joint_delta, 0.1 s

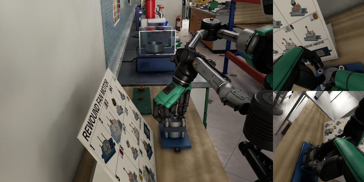R joints 117 55 -109 123 106 -35 -23, 434 -31 952, 15 14 -98, 16 97 16, 18, tips 14 30 124, 23 63 126, 7 64 125, -10 40 66, -21 39 59. L joints 98 31 -83 110 63 -96 97, 494 30 952, -13 -14 -98, -93 -33 17, 18, tips 15 -30 124, 24 -64 125, 6 -63 125, -10 -40 66, -21 -39 60. Torso joints 210. Base. Camera 573 762 1363, 3 -92 -39, -100 -2 -3

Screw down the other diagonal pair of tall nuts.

R501500500501499500502501t500501500i500501500m499500500r500500499l500500500 L500501500500500500499492t500496500i500504500m500505500r500500500l500500500 B500500500
